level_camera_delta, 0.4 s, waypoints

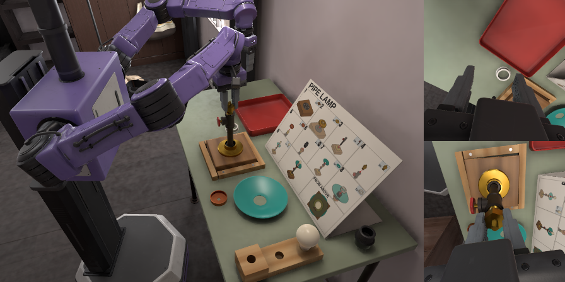R 31 553 826, 0 100 0, 94 0 35, 26. L 97 553 1106, 0 100 0, 65 0 -76, 59. Base. Camera 1545, -3 65 76, 100 5 0

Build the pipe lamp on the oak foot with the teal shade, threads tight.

R500500500500613500492 L500500500 B500500500
